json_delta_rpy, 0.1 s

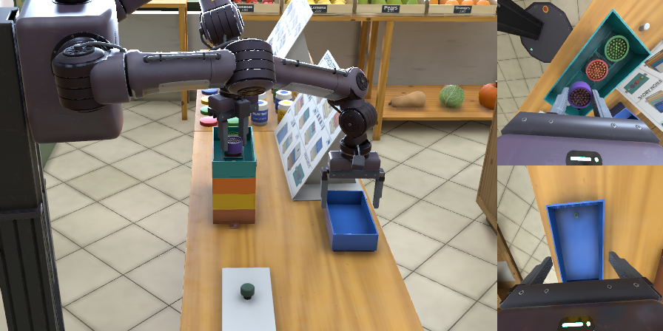R 639 -145 73, 0 0 -100, -98 18 0, 110. L 388 -16 184, 0 0 -100, 90 43 0, 42. Base. Camera 137 -1403 840, 18 87 -45, 98 -20 2

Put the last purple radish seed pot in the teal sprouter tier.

{"right": {"position": {"x": 0.2, "y": 0.2, "z": -11.5}}, "left": {"position": {"x": 0.5, "y": 0.2, "z": -10.9}, "grip": 0.29}}
